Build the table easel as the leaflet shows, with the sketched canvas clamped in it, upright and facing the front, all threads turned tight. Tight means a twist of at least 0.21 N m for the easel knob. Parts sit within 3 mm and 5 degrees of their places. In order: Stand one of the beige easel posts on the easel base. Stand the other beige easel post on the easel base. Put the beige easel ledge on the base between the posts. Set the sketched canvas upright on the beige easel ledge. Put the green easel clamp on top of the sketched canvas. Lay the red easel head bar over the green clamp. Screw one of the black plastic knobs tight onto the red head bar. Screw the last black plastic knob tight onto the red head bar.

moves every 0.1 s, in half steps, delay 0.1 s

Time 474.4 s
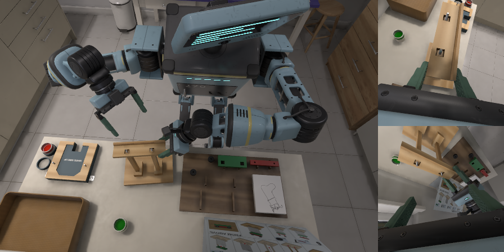C560 R455649341542583464565501576110e382651396 L475684334433574496494500600052e589637333

L500588500
L498598500e494552492
L500604500e490556494
L500602498e492560496
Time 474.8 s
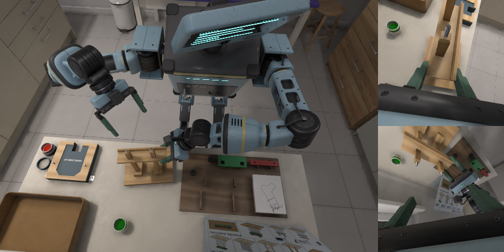C560 R455649341542583464565501576110e382651396 L474701334433574497494500600052e587646332

L500596498e492562500
L500594502e492562502
L500574502500500502500e494546502
L500556500e494538502
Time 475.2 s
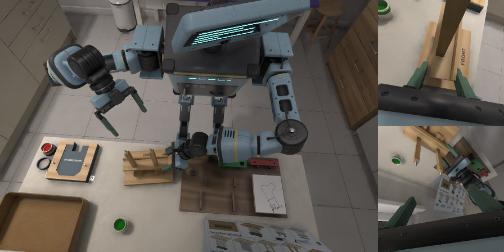C560 R456649341542583464565501576110e382651397 L474722334433574496494499600052e585659331

L500528498
hold
hold
hold
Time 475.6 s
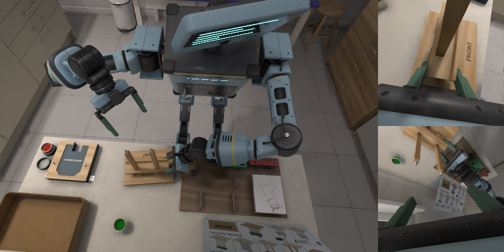C560 R455649341542583464565501576110e382651396 L474730334432574497494499600052e585664332

hold
L498498500
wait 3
L498502500498500500500
L498506502
L498510502
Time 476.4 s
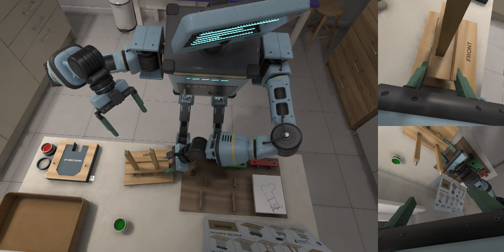C560 R456649341542583464565501576110e382651396 L474730334433574496494500600052e584664332

L498512500
hold
hold
L500502502
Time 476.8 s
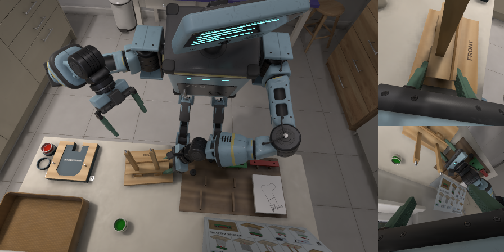C560 R456649341542583464565501576110e382651396 L474731334433574496494500600052e584665332

hold
hold
hold
L500502502498500498523
hold
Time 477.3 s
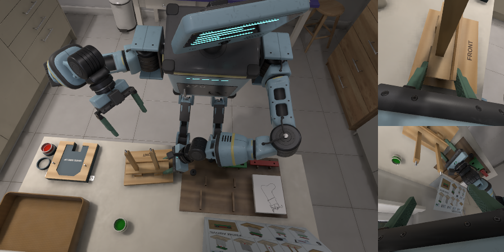C560 R455649341542583464565501576110e382651396 L474731335433574495494500600053e584666332

hold
hold
hold
hold
L512486500
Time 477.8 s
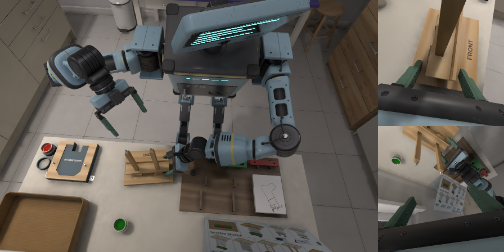C560 R455649341542583464565501576110e382651396 L474732335433574495494501600075e584666332

L532462501
L558448489510494504500
L575454467526482509500e590468506
L573446467544468517500e598478514
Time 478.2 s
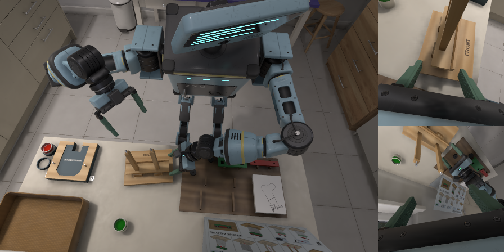C560 R455649341542583464565501576110e382651396 L485723331431573497488492599075e597660332

L556424495562456523500e592488520
L534408523574452523500e576494521
L519408542578454520500e558496519
L511406548580458518500e546494517
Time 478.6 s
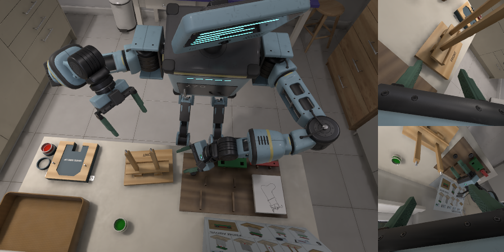C560 R456650341542583464565501576110e382651397 L494707333422562506465448578075e611658335

L507402552582460516500e538488515
L507406552578466515500e536484515
L509410550568474511500
L507434536546484507500
